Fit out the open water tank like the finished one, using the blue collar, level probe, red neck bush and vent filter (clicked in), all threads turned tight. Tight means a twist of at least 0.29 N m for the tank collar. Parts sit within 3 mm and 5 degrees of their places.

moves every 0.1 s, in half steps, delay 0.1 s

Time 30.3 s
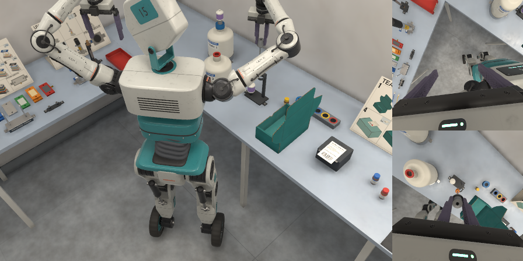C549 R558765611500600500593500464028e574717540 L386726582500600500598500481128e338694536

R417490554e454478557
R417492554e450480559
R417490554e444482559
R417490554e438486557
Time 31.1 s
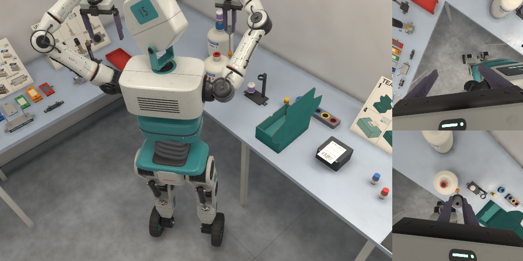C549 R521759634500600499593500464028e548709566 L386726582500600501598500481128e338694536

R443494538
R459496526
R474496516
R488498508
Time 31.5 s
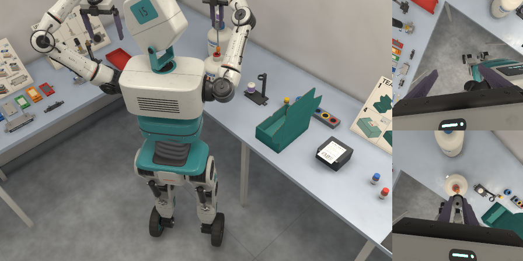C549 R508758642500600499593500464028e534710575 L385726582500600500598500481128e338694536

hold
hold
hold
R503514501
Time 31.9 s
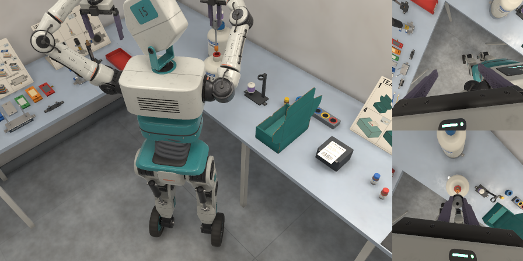C549 R506758643500600500593500464028e533710576 L386726582500600500598500481128e338694536

R503530501
R502540499
R500542500
R500548500e515510500
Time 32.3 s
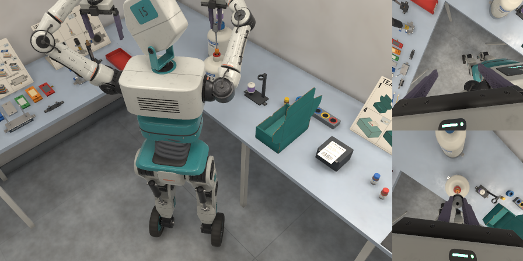C549 R507764643500600500593500464028e535712576 L386726582500600500598500481128e338694536

R500558500
R500574500
R500586500
R500584500
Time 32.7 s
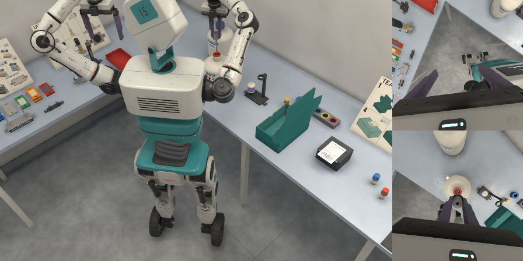C549 R507777643500600500593500464028e539716576 L386726582500600500598500481128e338694536

R500576500
R500560500
R500542500
R500528500e501506502
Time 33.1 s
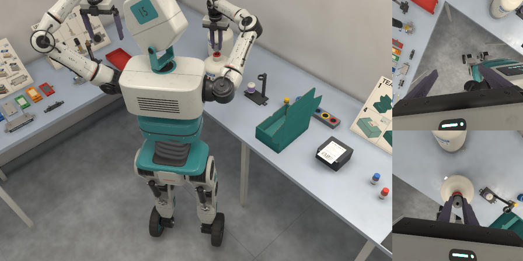C549 R507794643500600500593500464028e543723578 L386726582500600500598500481128e338694536

R500520500
R500518500
R500518500
hold
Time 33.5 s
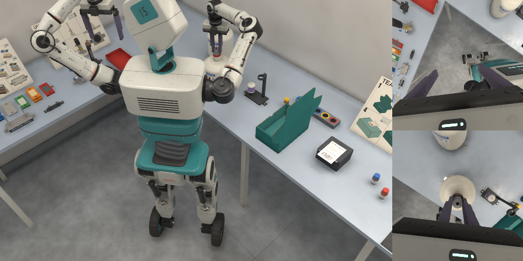C549 R507799643500600500593500464028e543725578 L386726582500600500598500481128e338694536

hold
R500502500500500500540
R500500500500500500540
R500500500500500500540
R500500500500500500540
R500500500500500500540
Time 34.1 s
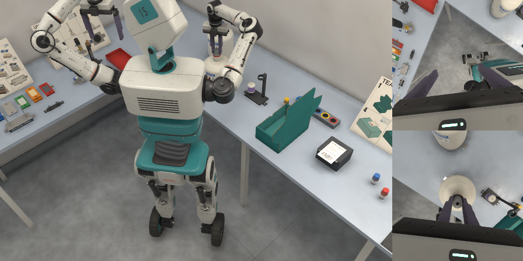C549 R507800643500600500593500464034e543725578 L386726582500600500598500481128e338694536

R500500500500500500522
hold
hold
hold
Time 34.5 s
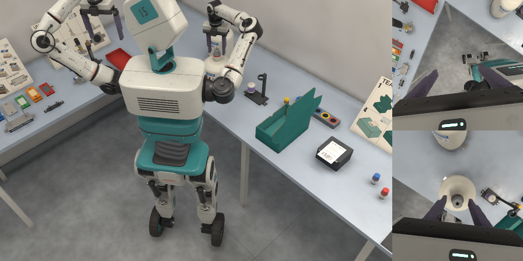C549 R507800643500600500593500464069e543725578 L386726582500600500598500481128e338694536

hold
hold
R502474499
R505450497500502500500
R529448486500510500500
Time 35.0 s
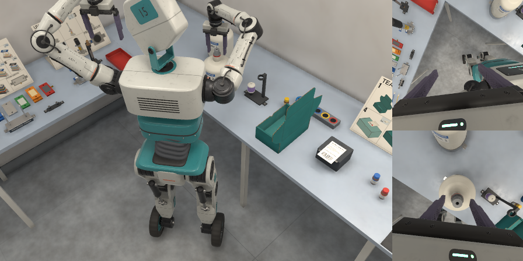C549 R507798643500600500593500464078e543724578 L386726582500600500598500481128e338694536

R559462475500520500500
R581482466500528500500
R592500461498532501500e560490450
R594516461498532501500
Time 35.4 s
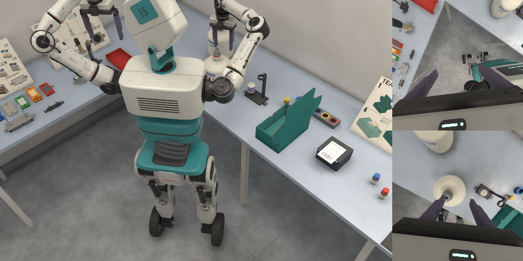C549 R518790639500600500587500451078e552720571 L386726582500600500598500481128e338694536

R590528460500530500500
R588538461499530498500
R589540463499530498500
R589542463500530500500
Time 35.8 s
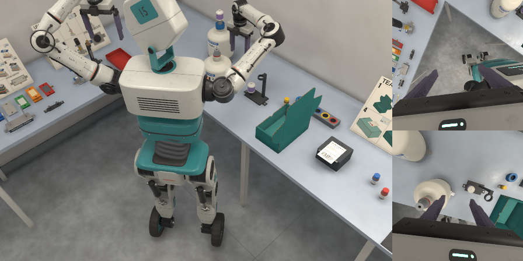C549 R539796630500600500573500432078e565722560 L386726582500600500598500481128e338694536

R587542464500530500500e538518454
R586544462498528501500e537530456
R587542464499528498500e537540456
R587546464499530498500e533538456
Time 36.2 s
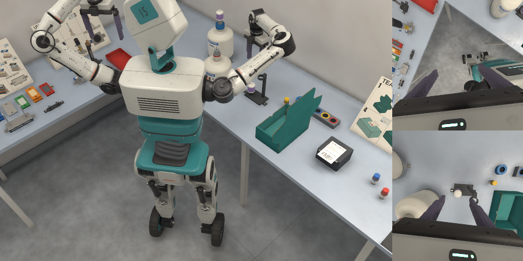C549 R558805622499600500556500417078e575728549 L386726582500600500598500481128e338694536

R583548466500528500500e526532461
R581554465500528500500e523538465
R581558465499528498500
R580558467499526498500
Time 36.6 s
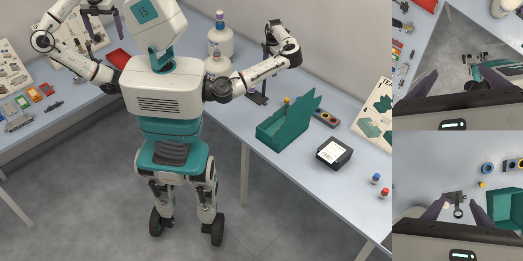C549 R577816614499600500536500407078e581736540 L386726582500600500598500481128e338694536

R578558468500526500500
R578560468502526499500
R579560466501526497500
R579560466499526498500
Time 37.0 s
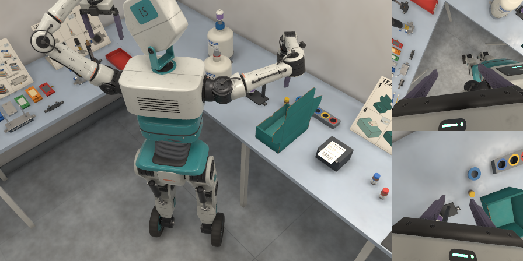C549 R595829607499600500516500401078e584743535 L386726582500600500598500481128e338694536

R576558469500526500500
R569552472502524499500
R559544475501520497500
R543530482499514498500
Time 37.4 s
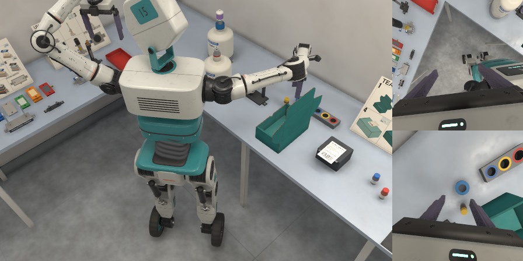C549 R611842600499600500497500400078e584749535 L386726582500600500598500481128e338694536

R526518490500508500500
R512508497
hold
hold
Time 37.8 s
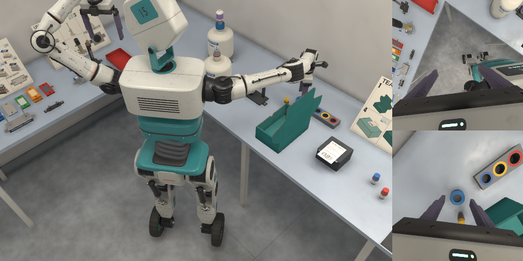C549 R618847597499600500489500401078e584752537 L386726582500600500598500481128e338694536

hold
hold
R500518500
R498534501
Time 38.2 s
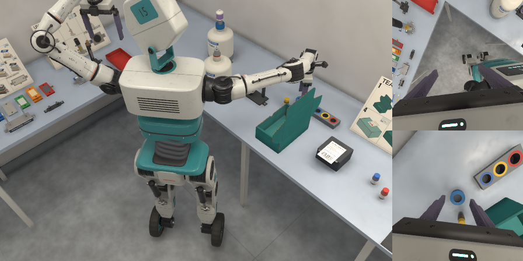C549 R618847597500600500489500401078e584752537 L386726582500600500598500481128e338694536

R498538501
R498536501
R498532501
R500524500
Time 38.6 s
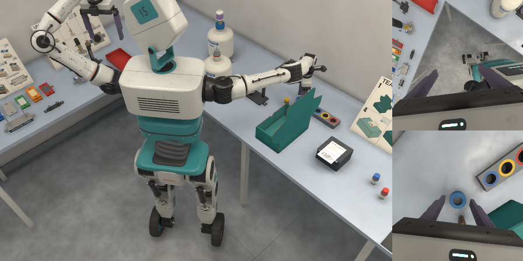C549 R618855598500600500490500401078e583756539 L386726582500600500598500481128e338694536

R502514499
hold
hold
R498500501500500500460
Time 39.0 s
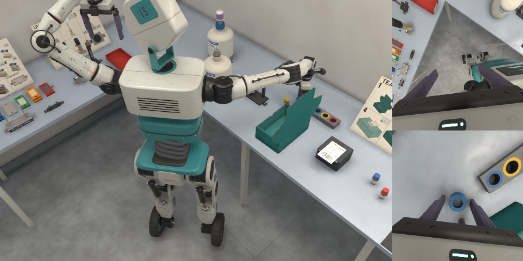C549 R618858598500600500490500401078e582757540 L386726582500600500598500481128e338694536

R500500500500500500460
R500502500500500500460
R500502500500500500460
R500500500500500500490
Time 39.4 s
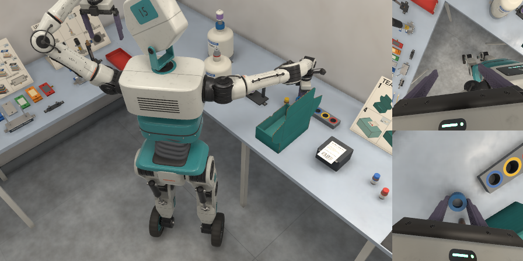C549 R618858598500600500489500401053e582757540 L386726582500600500598500481128e338694536

R500500500500500500490
R500500500500500500490
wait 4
R498476501e502478490
R493450503
R476430509500490500500
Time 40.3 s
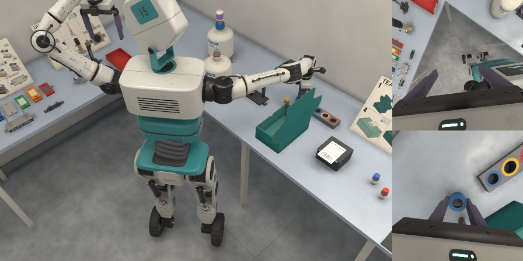C549 R617855598500600500490500401053e582756540 L386726582500600500598500481128e338694536

R457422516500480500500e512472468
R445422524500474500500
R439426526498470501500
R436426528498468501500
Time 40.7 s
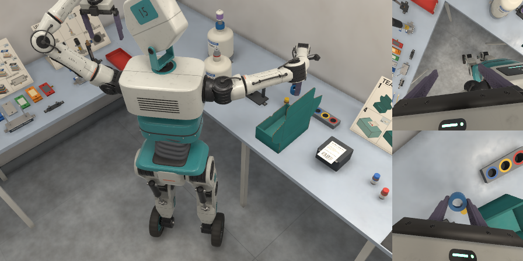C549 R607838602501600501506501400053e585749533 L386726582500600500598500481128e338694536

R432428529498466501500
R431430528498466501500
R430430530501468502500
R428432531501468502500
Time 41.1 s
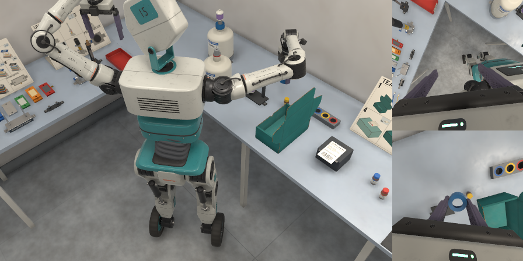C549 R592822608501600500531500405053e584744534 L386726582500600500598500481128e338694536

R427438532498466501500e487468528
R428450529498466501500
R429462528498466501500
R430472530500464500500
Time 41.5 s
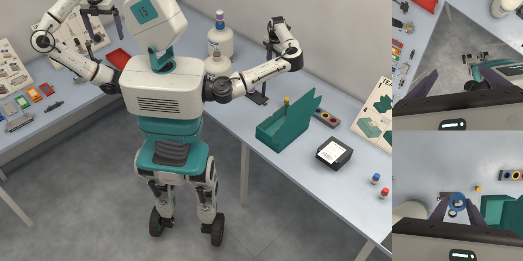C549 R576809615501600500554500416053e582737539 L385726582500600500598500481128e338694536

R428476531500464500500
R427476532501466502500
R427476532501466502500
R426476530500466500500
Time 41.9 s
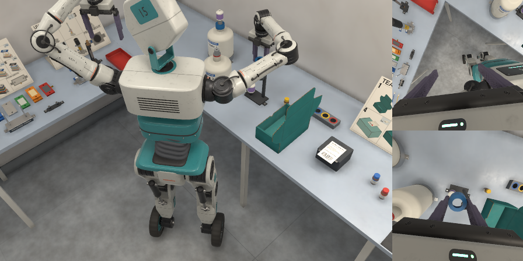C549 R560803621500600500575500434053e578734547 L386726582500600500598500481128e338694536

R428476531500464500500e469478543
R428474531499464503500
R427474532499466503500
R427476532500466500500
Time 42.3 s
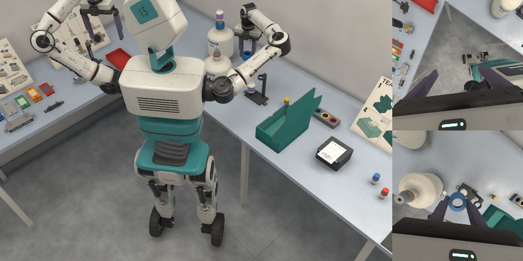C549 R544798628500600500590500457053e571730556 L386726582500600500598500481128e338694536

R427476532502464499500
R428476529502464499500
R428476529500466500500
R428478531501466502500
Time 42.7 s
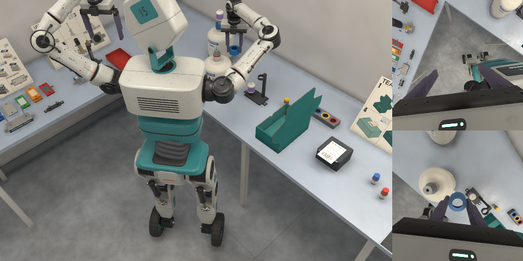C549 R528792635501600500599499483053e562728566 L386726582500600501598500481128e338694536

R430484530501466502500e447488538
R432492529500466500500
R438498529502470499500
R454514519502478499500
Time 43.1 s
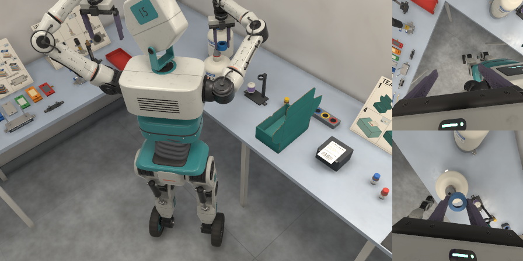C549 R512790641500600499600500509053e550726575 L386726582500600500598500481128e338694536

R473526513501488502500
R487534506501496502500
R496534502
R500522500
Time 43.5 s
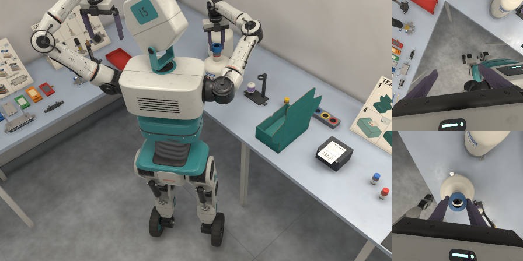C549 R507795644500600500599500517053e545729579 L386726582500600500598500481128e338694536

R502508499500500500500
hold
hold
R499508498
R497516499
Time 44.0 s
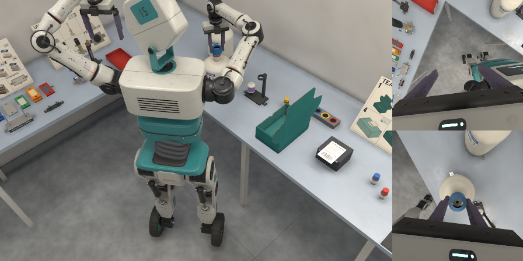C549 R507797644500600500599500517053e546730579 L386726582500600500598500481128e338694536

R500520500
R500520500
R500520500
R500518500
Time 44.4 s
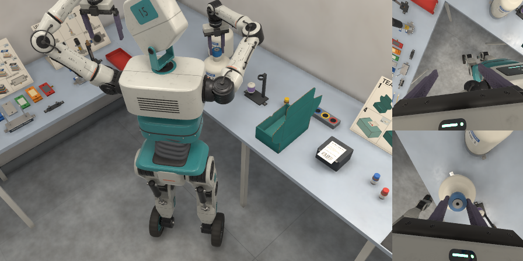C549 R506801643500600500599500517053e546732579 L386726582500600500598500481128e338694536

R500512500
hold
hold
R501504502500544500500
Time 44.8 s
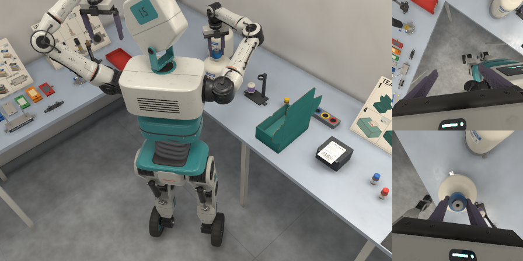C549 R506803643500600500599500517053e546733579 L386726582500600501598500481128e338694536

R501504502500588500500
R501504502500602500500e496488500
R501504502500604500500
R501504502500604500500
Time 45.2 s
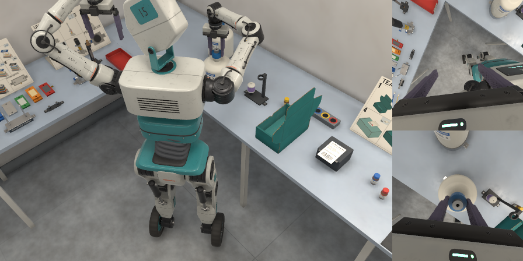C549 R506804643500600500590500457053e546732579 L386726582500600501598500481128e338694536

R501504502500604500500
R501504502500604500500e495486498
R501504502500604500500
R501504502500606500500
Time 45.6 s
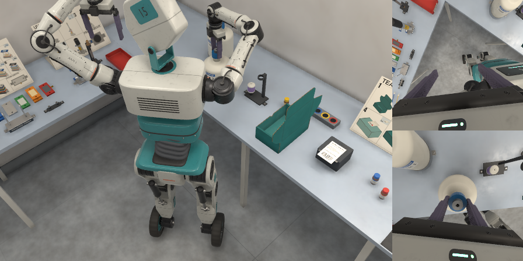C549 R507804643500600500533500406053e545729579 L386726582500600501598500481128e338694536

R499504503500606500500
R500504504502604499500
R500504504502604499500e490482498
R500504504500604500500
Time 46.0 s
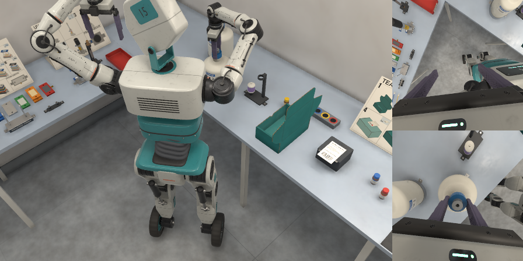C549 R507804643500600500456500410053e544727579 L386726582500600501598500481128e338694536

R500504504502604499500
R500504504502604499500
R500504504500606500500
R502504504502606499500
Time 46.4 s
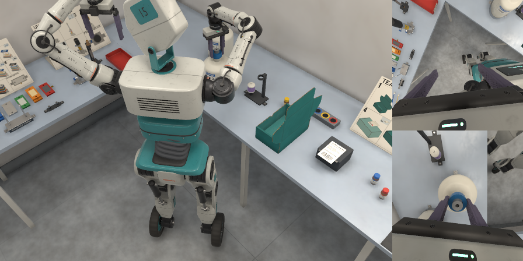C549 R506804643500600500405500468053e542724578 L386726582500600501598500481128e338694536

R502504504502604499500e485480500
R502504504500604500500
R503504505500604500500e495498503
R503504505499604498500
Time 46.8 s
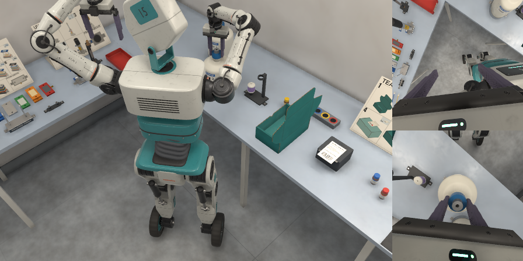C549 R506804643500600500411500545053e540720578 L385726582500600501598500481128e338694536

R503504505499606498500e498502501
R502504504502606499500
R502504504499604498500e496502502
R502504504499604498500e499508503
